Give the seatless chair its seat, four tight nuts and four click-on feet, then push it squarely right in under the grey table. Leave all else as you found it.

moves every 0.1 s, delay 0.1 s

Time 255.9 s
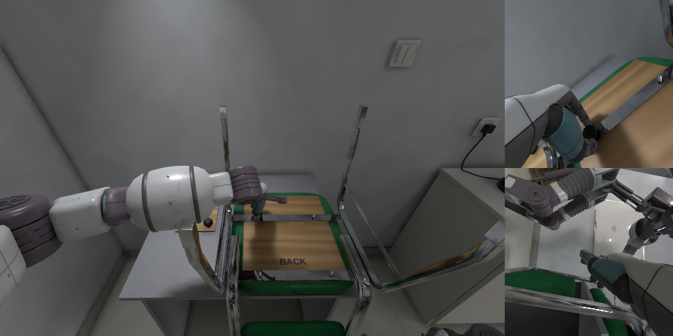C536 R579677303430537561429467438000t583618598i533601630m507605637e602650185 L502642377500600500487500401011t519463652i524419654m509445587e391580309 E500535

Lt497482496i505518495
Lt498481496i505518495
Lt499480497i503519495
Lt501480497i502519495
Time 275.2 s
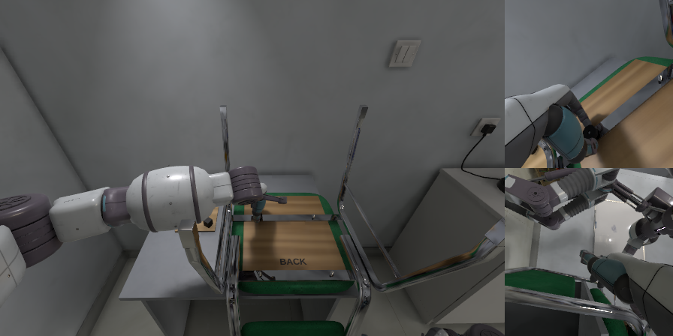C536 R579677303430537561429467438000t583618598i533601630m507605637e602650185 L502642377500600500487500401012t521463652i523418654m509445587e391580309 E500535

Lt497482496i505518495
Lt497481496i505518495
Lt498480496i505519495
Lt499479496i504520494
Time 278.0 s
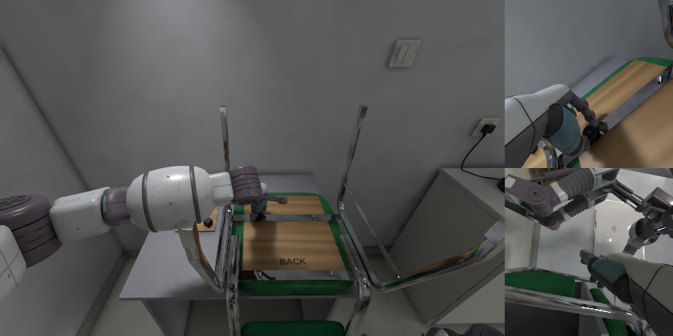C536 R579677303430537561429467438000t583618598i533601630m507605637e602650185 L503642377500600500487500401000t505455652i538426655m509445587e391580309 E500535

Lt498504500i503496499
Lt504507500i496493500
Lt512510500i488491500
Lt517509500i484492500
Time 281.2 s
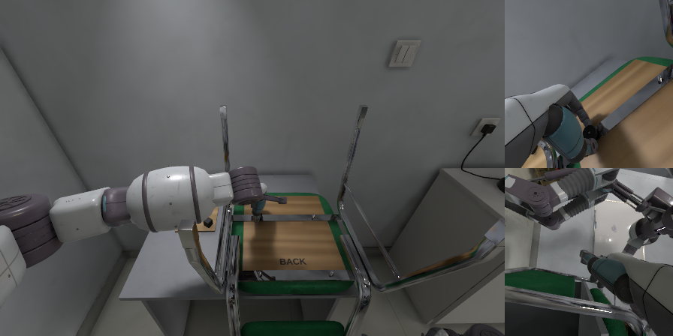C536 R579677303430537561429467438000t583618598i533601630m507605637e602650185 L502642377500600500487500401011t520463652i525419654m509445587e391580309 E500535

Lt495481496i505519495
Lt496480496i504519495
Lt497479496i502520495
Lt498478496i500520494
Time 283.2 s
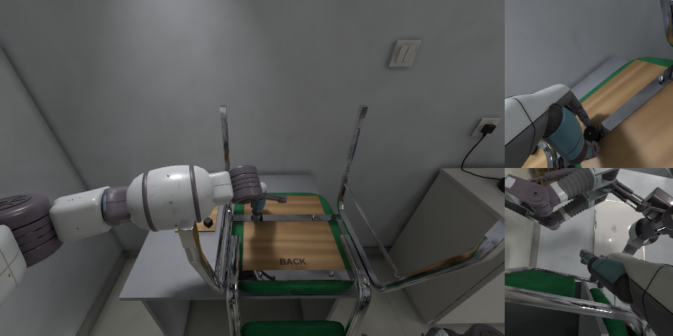C536 R579677303430537561429467438000t583618598i533601630m507605637e602650185 L502642378500600500487500401019t521469653i523414655m509446593e391580309 E500535

L500504500
L500506499
L500504500
hold
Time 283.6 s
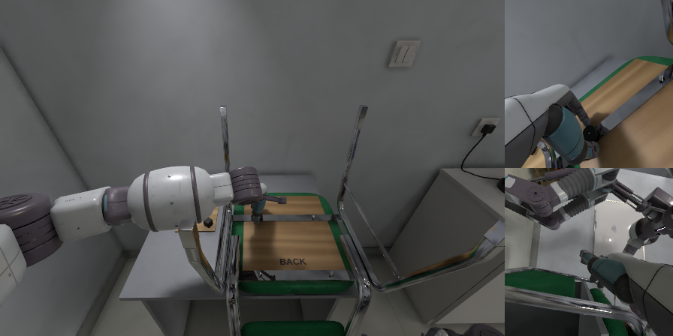C536 R579677303430537561429467438000t583618598i533601630m507605637e602650185 L502643378500600500487500401020t521470653i523414655m509446593e391580309 E500535

hold
L500500500
Lt500498500i500503500
Lt500494500i500506500
Li500506500
Lt500500499i501507500
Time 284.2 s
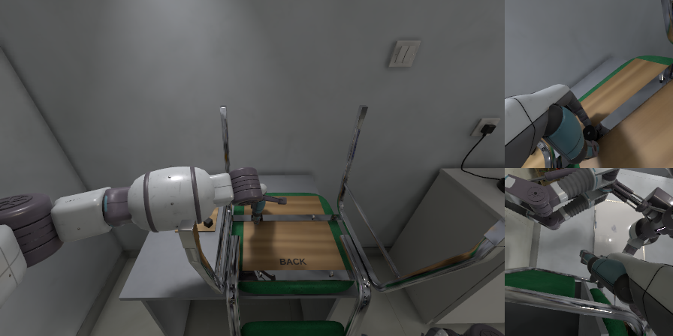C536 R579677303430537561429467438000t583618598i533601630m507605637e602650185 L502644378500600500487500401016t521468654i523418655m509446593e391580309 E500535

Lt500498499i500502499
L500500500t501483496i502516495m500500498
Lt503468490i505529489m500501496
Lt504458484i507538483
Lt504460484m500500496
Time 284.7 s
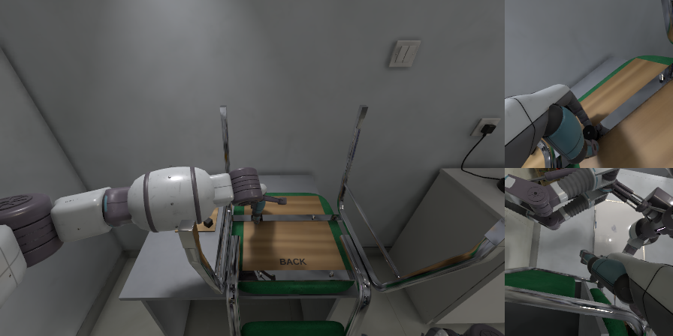C536 R579677303430537561429467438000t583618598i533601630m507605637e602650185 L502644378500600500487500401013t522466653i523421655m509446591e391580309 E500535

Lm500500496
Lm500500496
Lm500500496
hold
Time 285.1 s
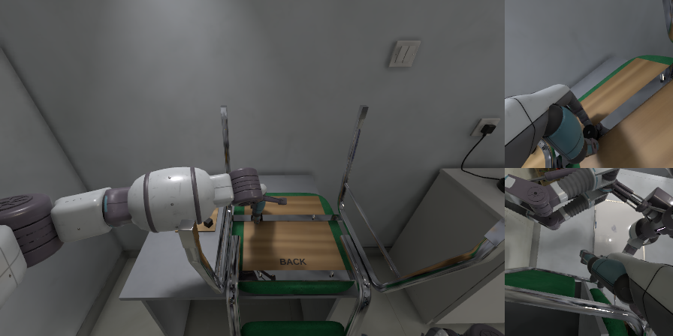C536 R579677303430537561429467438000t583618598i533601630m507605637e602650185 L502644378500600500488500401012t522465653i524421655m509446586e391580309 E500535

L500499501500502500500m500500496
L500499501500507500500
L499499501500513500500m500499497
L499499501500516500500
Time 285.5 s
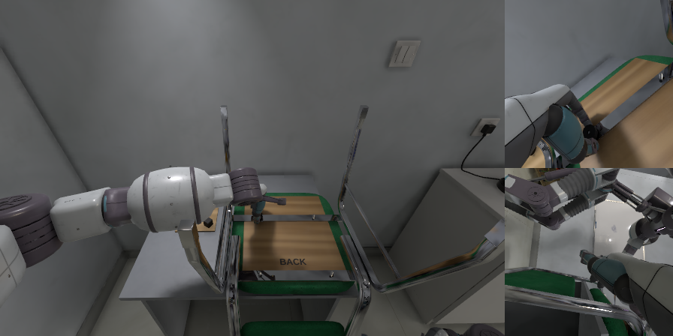C536 R579677303430537561429467438000t583618598i533601630m507605637e602650185 L502644378500600500485500401012t523465653i524421655m509446581e391580309 E500535

L500499501500517500500
L500499501500517499500m500499498e490490498
L500499501500517499500
L499499501500517499500
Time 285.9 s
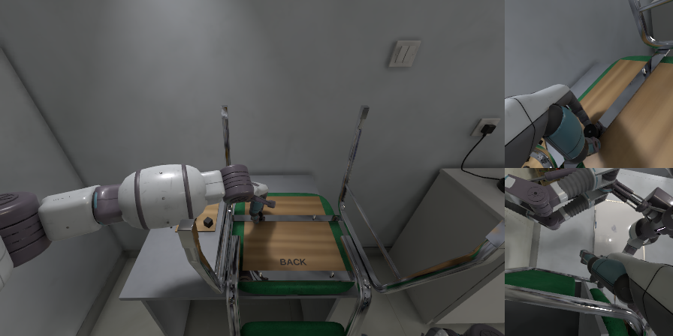C536 R579677303430537561429467438000t583618598i533601630m507605637e602650185 L502643378499600500463500407012t527465653i523421655m509445579e387577308 E500535

L500499501500517500500t496461485i507539483
L500499501500516500500
L500499501500516499500
L499499502500516499500e496489500
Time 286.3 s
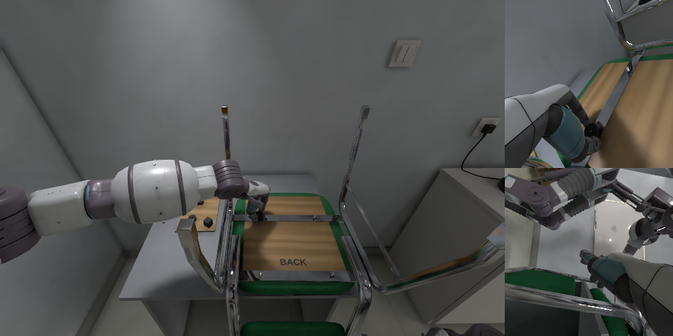C536 R579677303430537561429467438000t583618598i533601630m507605637e602650185 L502643378499600500443500418011t528464653i523421655m509444578e384574307 E500535

L499499502500517500500
L499500502500517500500t491463485i507539482
L500500501500517499500
L499499501501513499500t487463485
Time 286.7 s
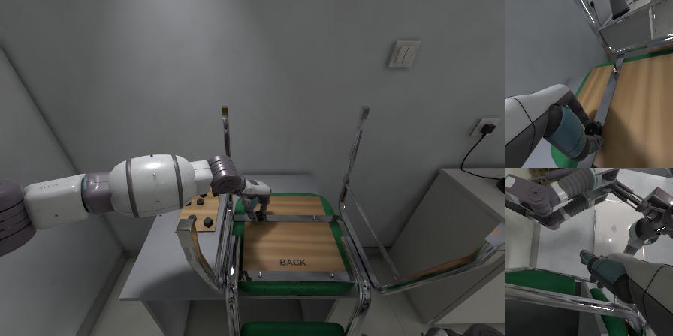C536 R579678303430537561429467438000t583618598i533601630m507605637e602650185 L502644379499600499426499433011t534464653i523421655m509444578e384571308 E500535

L500500500500500500500
Lt484462484i507539481
hold
Lt484462484
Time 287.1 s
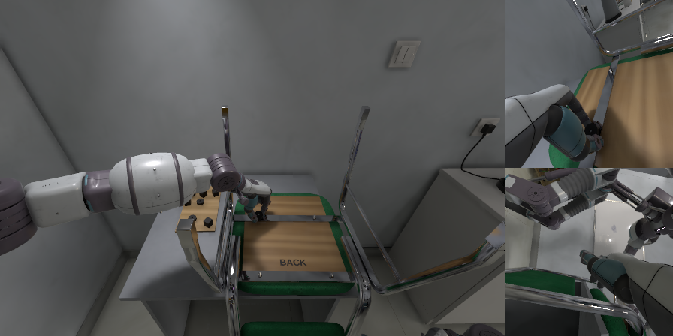C536 R579678303430537561429467438000t583618598i533601630m507605637e602650185 L502644379500600498424499435011t533464653i524421655m509444578e384570308 E500535

hold
Lt487463485i507538483
Lt494483495i503519494
Lt501500500i501500500
Lt500501500i500499500
Lt499501500
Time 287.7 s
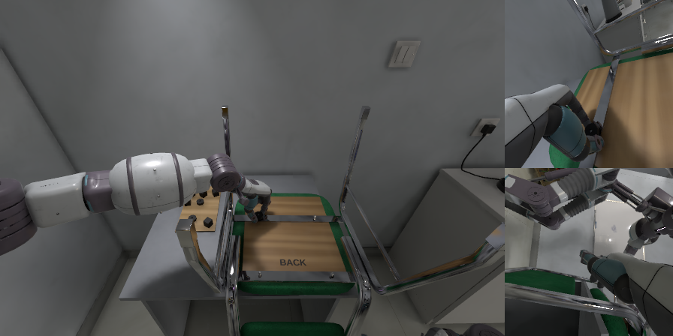C536 R579678303430537561429467438000t583618598i533601630m507605637e602650185 L502644379500600499423499436013t534465653i523420655m509444578e384570308 E500535

Lt499501500i500500499
Lt499502500i500499500
Lt498506500i500496500m500500502
Lt492508500i500493500m500501507
Lt488507500i499495500m500502509
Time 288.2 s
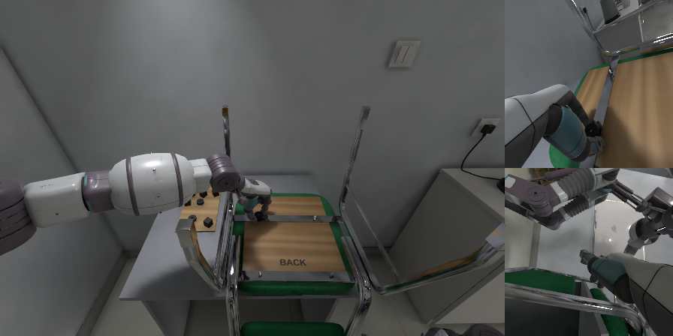C536 R579678303430537561429467438000t583618598i533601630m507605637e602650185 L502644379500600499423499437017t534468653i523417655m509444579e384570308 E500535

Lt487504500i499499500m500502509
L499496500t488504500i499498500m500500507
L499489501t490503499m500499504
L498476500500502500500t492500499m500499503
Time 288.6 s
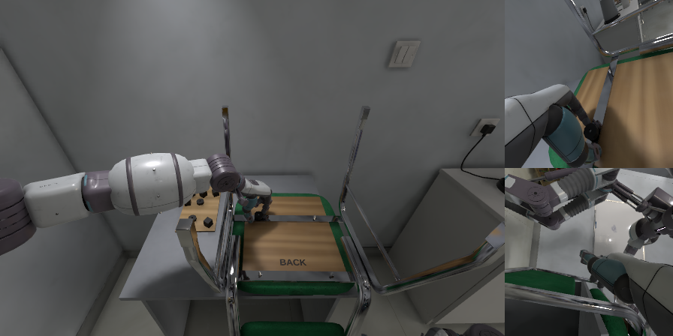C536 R579678303430537561429467438000t583618598i533601630m507605637e602650186 L502643378500600499423499437027t523476654i522412655m509447590e384570308 E500535

L498463496500505500500t501498500i500499500
L495454492501508500500t505497501e489475498
L493450489501511500500e486473496
L485453487501511499500e482476492
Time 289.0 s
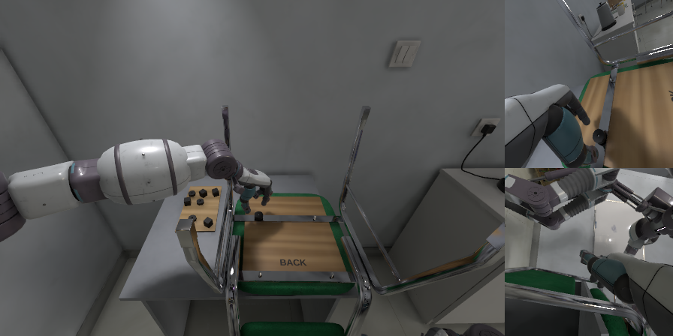C536 R579678303430537561429467438000t583618598i533601630m507605637e602650185 L501630377500600500419500441027t518475653i522410655m509446592e381564308 E500535

L478459485500510500500e476481486
L468464485500508500500e472483481
L461467485499507500500e469485476
L456475486499505500500e468489473
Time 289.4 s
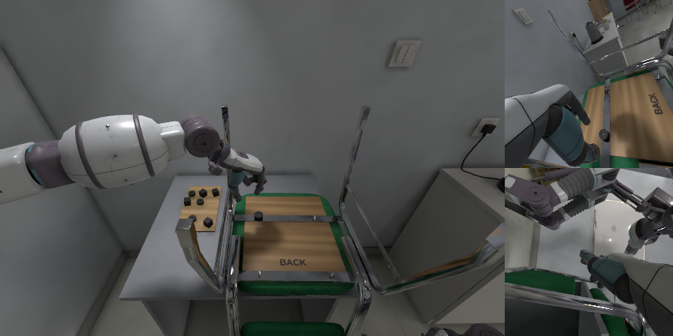C536 R579678303430537561429467438000t583618598i533601630m507605637e602650185 L495613372500600502412501452026t521474654i522410655m509446592e371555302 E500535

L456481488499504500500e469492472
L457495495499503500500e475499475
L458508503499502500500e480504478
L459522510e485509482
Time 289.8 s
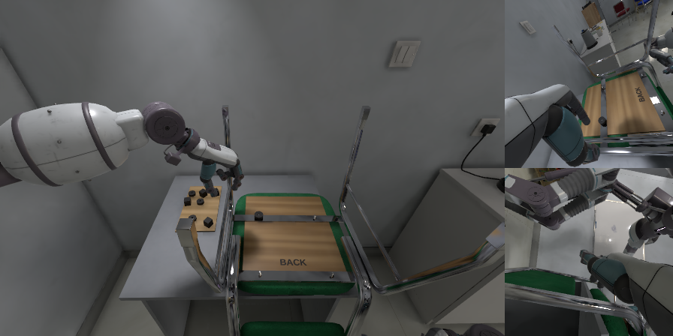C536 R579678303430537561429467438000t583618598i533601630m507605637e602650186 L475604366501600502409501459026t521474654i522410655m509446592e359551291 E500535

L460530515e488511485
L460533517e491512487
L461534518e493513489
L462534519500502500500e497514493
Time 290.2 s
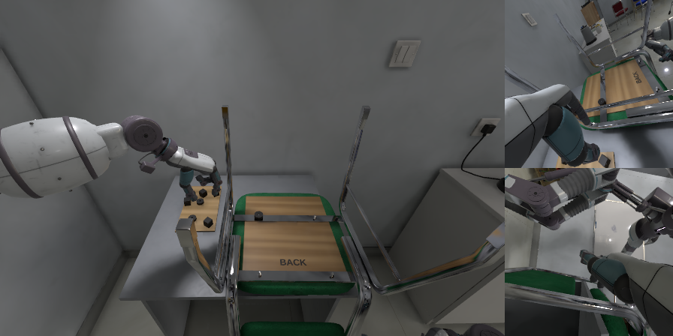C536 R579678303430537561429467438000t583618598i533601630m507605637e602650185 L458614371501600501408501460026t521474654i522410655m509446592e354556284 E500535

L465535522500506500500e502516499
L469534526500510501500e509516507
L472537529500513501500e516519515
L477537527500513501500e519519517
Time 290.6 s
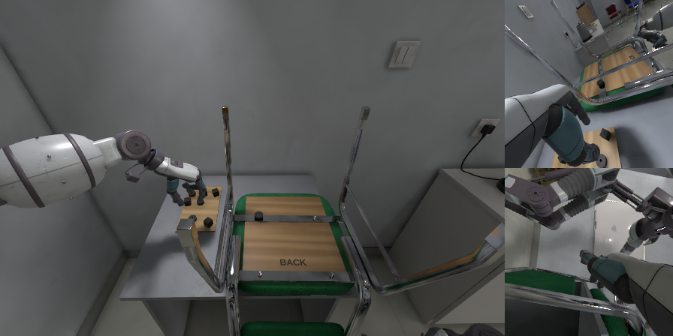C536 R579678303430537561429467438000t583618598i533601630m507605637e602650186 L444629380501600501405501467026t521474654i522410655m509446592e354562284 E500535

L483537521501511500500e518519515
L489531514501507500500e514515510
L494524507
L498513502501501501500
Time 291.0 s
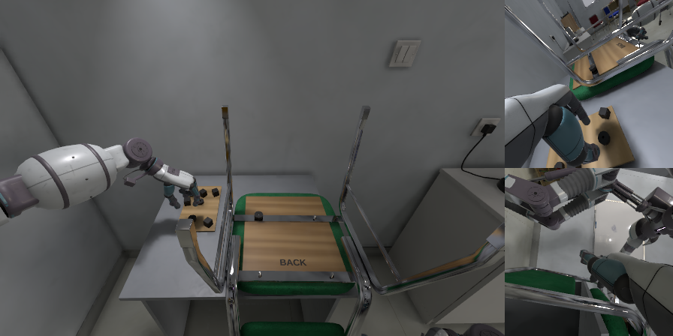C536 R579678303430537561429467438000t583618598i533601630m507605637e602650185 L436644389502600500402502483026t521474654i522410655m509446592e362570289 E500535

hold
L500501500500500501500
hold
hold
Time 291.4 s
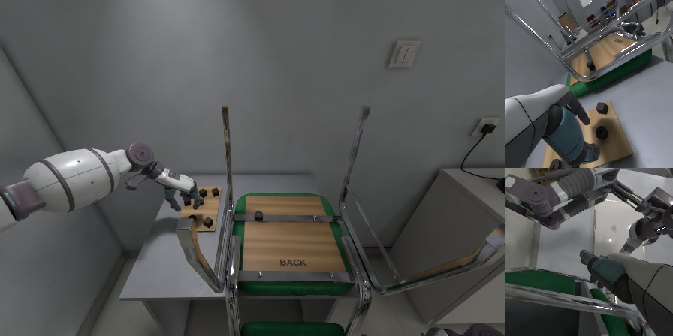C536 R579678303430537561429467438000t583618598i533601630m507605637e602650186 L435647390501600501401501484026t521474654i522410655m509446592e363572290 E500535

L503503498
L507509496500501500500
L509515494
L509518495
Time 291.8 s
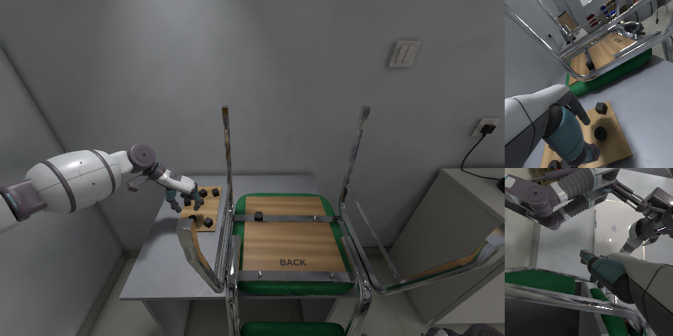C536 R579678303430537561429467438000t583618598i533601630m507605637e602650186 L436649389500600500401501484026t521474654i522410655m509446592e363573290 E500535

L506518496
L503517498
L500513500
L500509500e502501501
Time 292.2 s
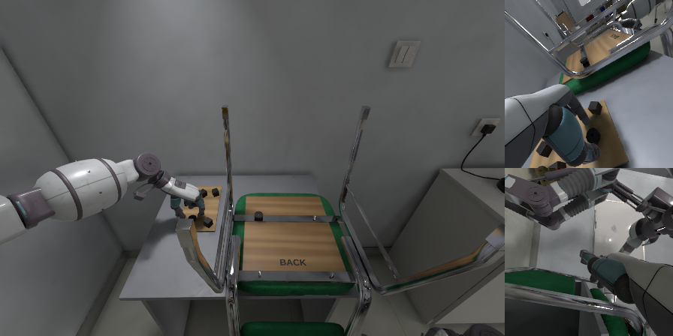C536 R579678303430537561429467438000t583618598i533601630m507605637e602650185 L439656387501600500401501484026t521474654i522410655m509446592e364576290 E500535

L500505500
hold
hold
Lt501499500i500501500
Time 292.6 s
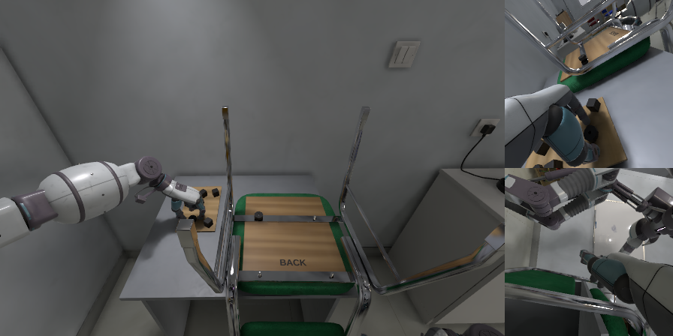C536 R579678303430537561429467438000t583618598i533601630m507605637e602650186 L439659388501600501401501484026t521474654i522410655m509446592e365577291 E500535

Lt501495500i501504500
Lt501492500i501508500
Lt500490500i501510500
Lt500489500i501511500
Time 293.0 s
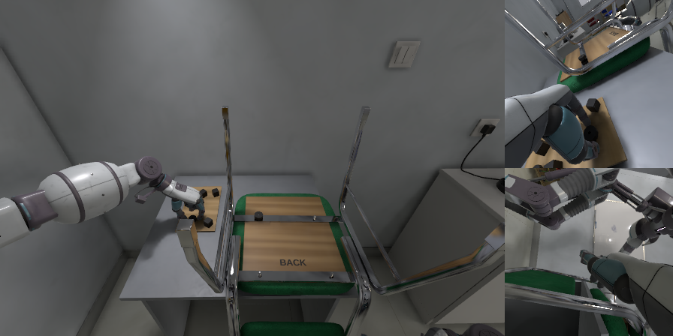C536 R579678303430537561429467438000t583618598i533601630m507605637e602650186 L439659388501600501401501484017t522468654i523416655m509446592e365577291 E500535

Lt500498499i500502499
Lt501492497i501508497m500500498
Lt501485495i502514495m500501496
Lt501483495i502516495
